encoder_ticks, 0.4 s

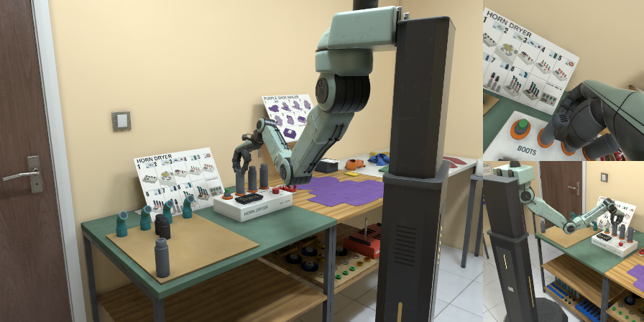R joints 41 40 78 17 -80 -9, 685 -416 190, 13 11 -99, 89 -44 7, 26, tips 19 34 148, 31 78 150, 8 80 150, -13 52 67. Torso joints 609. Base. Camera -232 968 584, 54 -82 -21, -84 -55 -2
2520,2505,2936,2242,1140,1941,26,19,34,148,31,78,150,8,80,150,-13,52,67,609,0,0,2048

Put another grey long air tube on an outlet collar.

2519,2505,2938,2241,1138,1942,30,19,32,148,31,81,150,8,82,150,-13,52,67,609,0,0,2048
